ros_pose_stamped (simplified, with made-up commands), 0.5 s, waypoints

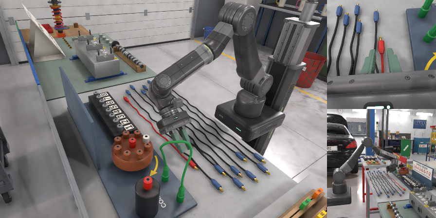R 633 167 50, -4 76 -64, 100 6 0, 23. Base. Camera 1021 575 590, -47 -68 -57, -84 53 6
pose: {position: {x: 0.6326, y: 0.1668, z: 0.0503}, orientation: {x: -0.623, y: -0.659, z: -0.289, w: 0.307}}
gripper: {position: 0.0234}
base: {forward: 0.0000, left: 0.0000, turn_left: 0.000}

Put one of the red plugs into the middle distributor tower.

pose: {position: {x: 0.6319, y: 0.2030, z: 0.0221}, orientation: {x: -0.623, y: -0.659, z: -0.290, w: 0.307}}
base: {forward: 0.0000, left: 0.0002, turn_left: 0.000}
